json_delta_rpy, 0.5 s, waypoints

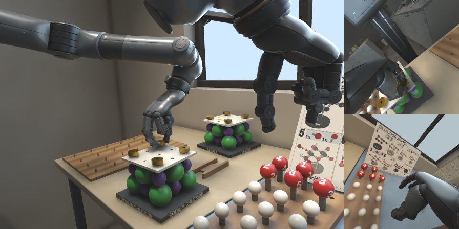R 502 -401 244, 0 0 -100, 92 -40 0, 40, tips 17 8 124, 27 84 125, 6 44 75, -13 40 67. L 517 -29 130, 0 0 -100, 100 5 0, 21, tips 17 -28 124, 25 -68 125, 6 -64 124, -13 -42 57. Base. Camera 174 -570 329, 57 80 -20, 80 -59 -8

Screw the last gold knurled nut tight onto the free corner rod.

{"right": {"position": {"x": 0.2, "y": 1.1, "z": 0.3}, "rotation": {"roll": -0.1, "pitch": 0.0, "yaw": 0.0}, "thumb": {"thumb_x": -0.1, "thumb_y": 0.3, "thumb_z": 0.0}, "index": {"index_x": -0.1, "index_y": -0.1, "index_z": -0.2}, "middle": {"middle_x": 0.0, "middle_y": -0.1, "middle_z": 0.2}, "ring": {"ring_x": 0.0, "ring_y": 0.1, "ring_z": 0.2}}, "left": {"position": {"x": -1.1, "y": 2.7, "z": -1.1}, "rotation": {"roll": 0.2, "pitch": 0.1, "yaw": 59.8}, "grip": 0.28, "thumb": {"thumb_x": -0.2, "thumb_y": 3.4, "thumb_z": 0.0}, "index": {"index_x": 0.1, "index_y": -0.4, "index_z": 0.1}, "middle": {"middle_x": 0.0, "middle_y": -4.3, "middle_z": 0.0}, "ring": {"ring_x": 0.1, "ring_y": 0.5, "ring_z": 2.5}}}
